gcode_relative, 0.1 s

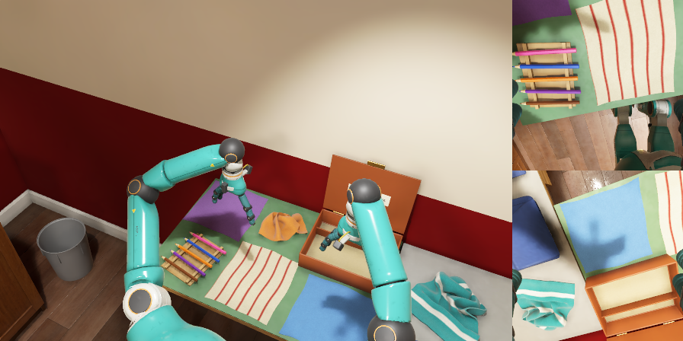R 489 -136 380, 0 0 -100, 0 100 0, 126, tips 0 -75 146, 12 74 147, -12 74 147. L 480 267 293, 0 0 -100, 0 -100 0, 126, tips 0 75 145, 12 -74 147, -12 -74 147. Base. Camera -221 -438 1336, 56 49 -66, 66 -75 0

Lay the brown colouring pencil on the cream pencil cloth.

M100 (base) 0.2 7.1 2.5
